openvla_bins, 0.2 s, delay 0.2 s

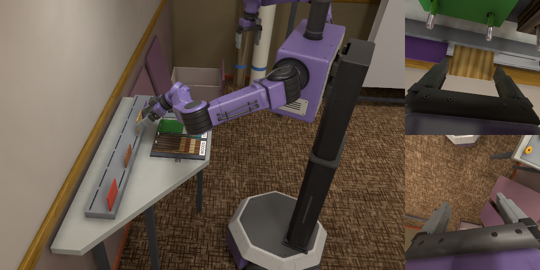R 218 -440 1639, -3 78 62, -91 24 -34, 94. L -254 -72 1442, -78 45 43, -7 62 -78, 93. Base. Camera 935, 2 -78 -63

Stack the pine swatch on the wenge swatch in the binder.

128 128 128 128 128 128 255 128 128 128 128 127 129 217 128 128 128
